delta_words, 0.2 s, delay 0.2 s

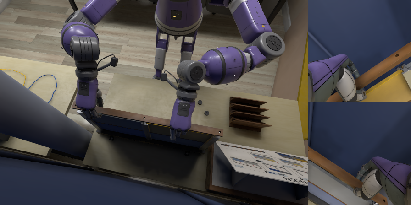R -223 573 240, -1 100 -2, -21 -2 -98, 19, tips 15 31 124, 24 65 125, 6 65 125, -10 38 59. L 48 603 160, -6 97 -25, 19 26 95, 6, tips 18 -31 106, 19 -59 106, 6 -45 64, -10 -38 58. Base. Camera 1657, -4 91 42, 100 4 0

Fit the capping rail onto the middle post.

R right 1 down 3 tipright 1 close 15t502520493i499491497m500490496r500500500 L down 3 tipaway 1 close 1t500500500i500501499m500500500r500500500 B500500500
